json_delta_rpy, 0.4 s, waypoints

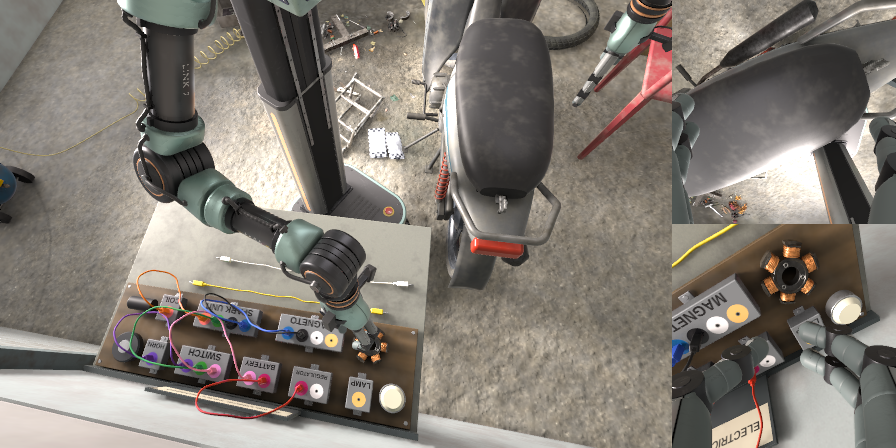R 424 -416 158, 22 -19 -96, 97 13 20, 23, tips 0 -20 145, 12 19 146, -12 20 147. L 501 326 221, 0 0 -100, 0 -100 0, 126, tips 0 75 145, 12 -74 147, -12 -74 147. Base. Camera 501 -447 844, -32 24 -91, 76 64 -10

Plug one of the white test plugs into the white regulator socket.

{"right": {"position": {"x": 0.8, "y": 104.6, "z": -27.5}, "rotation": {"roll": 28.7, "pitch": -10.8, "yaw": -9.3}, "thumb": {"thumb_x": 0.0, "thumb_y": -0.5, "thumb_z": -0.2}, "index": {"index_x": 0.0, "index_y": -0.6, "index_z": 0.1}, "middle": {"middle_x": 0.0, "middle_y": -0.4, "middle_z": -0.1}}, "left": {"position": {"x": 0.3, "y": 0.4, "z": -0.3}}}
